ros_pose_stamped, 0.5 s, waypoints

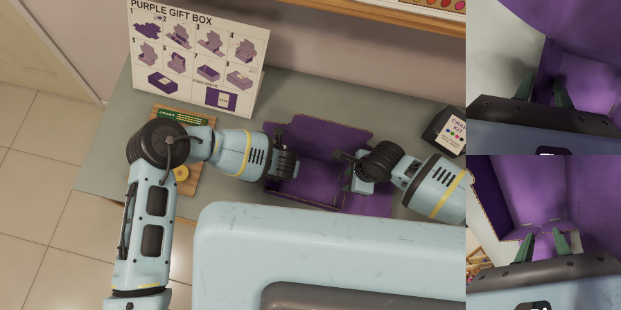R 519 -113 80, 1 5 -100, 100 5 1, 37. L 516 101 46, 27 1 -96, 3 -100 0, 40. Base. Camera 214 151 977, 31 8 -95, 27 -96 0
right_pose: {position: {x: 0.5189, y: -0.1126, z: 0.0800}, orientation: {x: -0.689, y: -0.724, z: -0.019, w: 0.013}}
right_gripper: {position: 0.0370}
left_pose: {position: {x: 0.5160, y: 0.1006, z: 0.0465}, orientation: {x: -0.990, y: -0.017, z: -0.138, w: 0.004}}
left_gripper: {position: 0.0399}
base: {forward: 0.0000, left: 0.0000, turn_left: 0.000}

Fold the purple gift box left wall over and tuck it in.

right_pose: {position: {x: 0.5189, y: -0.1139, z: 0.0703}, orientation: {x: -0.691, y: -0.722, z: -0.013, w: 0.017}}
right_gripper: {position: 0.0382}
left_pose: {position: {x: 0.5275, y: 0.1022, z: 0.0313}, orientation: {x: -0.971, y: -0.016, z: -0.238, w: 0.006}}
left_gripper: {position: 0.0396}
